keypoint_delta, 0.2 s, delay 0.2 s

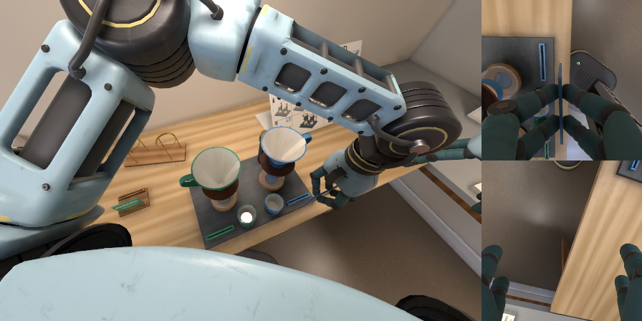R 431 319 159, 0 100 0, -63 0 77, 112, tips 19 -66 131, 19 66 132, -19 66 132, -19 -66 131. L 195 363 145, -1 100 -1, 39 0 -92, 0, tips 18 6 131, 19 -8 131, -19 -7 131, -19 7 131. Base. Head 12 57. Camera 1340, 0 84 54, 100 0 0

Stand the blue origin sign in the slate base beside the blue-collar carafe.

R500500500498501504503501497i500499500m500499500r500500500 L504598530502501500502501500t500492497i500513494m500514493r500487494 B500500500
